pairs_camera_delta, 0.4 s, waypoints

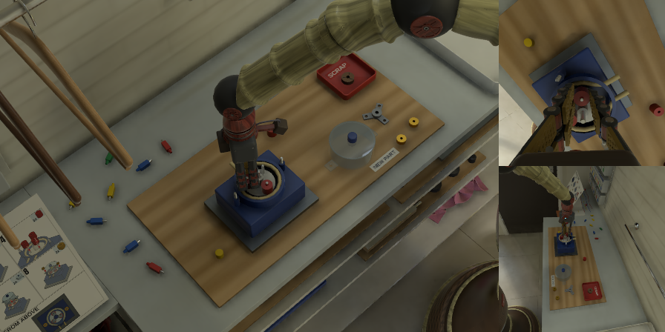R -5 22 1688, 7 54 84, -17 -82 54, 22. Camera 1563, -7 -54 -84

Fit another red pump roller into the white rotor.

position x=+0 y=+2 z=+3 rotation rx=+0.0 ry=+0.0 rz=+0.0 grip=+12
